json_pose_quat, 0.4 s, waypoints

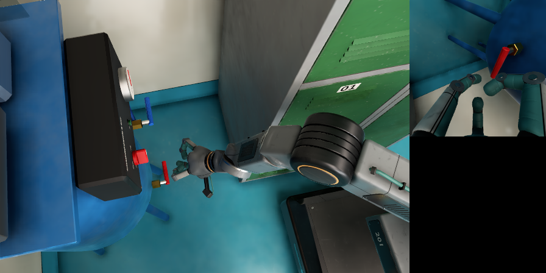R 627 -380 449, 61 -29 -74, 65 -34 68, 10, tips 0 0 147, 17 10 108, -16 9 109. Camera 602 -111 1468, -6 -31 -95, -98 20 0
{"arm": {"position": [0.627, -0.380, 0.449], "rotation": [0.304, 0.795, 0.486, 0.199], "gripper": 0.010, "thumb": [0.000, 0.000, 0.147], "index": [0.017, 0.010, 0.108], "middle": [-0.016, 0.009, 0.109]}}

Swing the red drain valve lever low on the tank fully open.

{"arm": {"position": [0.669, -0.379, 0.433], "thumb": [0.000, 0.000, 0.146], "index": [0.017, 0.010, 0.109]}}
